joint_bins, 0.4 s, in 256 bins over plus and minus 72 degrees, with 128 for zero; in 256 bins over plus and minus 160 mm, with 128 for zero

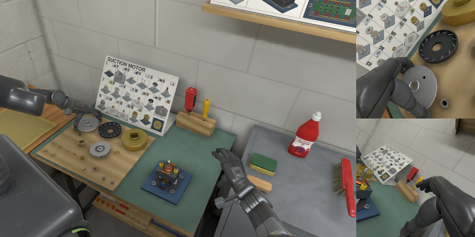R joints 95 53 -127 86 -136 -30 -134, 558 -183 152, 33 56 -76, 49 59 64, 96, tips 15 -12 123, 21 106 124, 4 106 125, -13 107 122, -28 104 102. L joints 74 75 -103 78 115 -25 -29, 473 495 18, 0 -5 -100, -97 25 -1, 96, tips 16 17 121, 22 -109 120, 4 -110 120, -14 -108 118, -30 -109 99. Torso joints 319. Base. Camera -17 -388 868, 63 44 -64, 62 -79 7

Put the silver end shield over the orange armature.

128 128 128 128 128 128 128 255 128 128 128 128 128 128 128 128 128 128 128 128 128 128 128 128 128 128 128 128 128 128 249 127 125 129 128 129 129 127 131 129 129 133 129 128 128 128 128 128 128 128
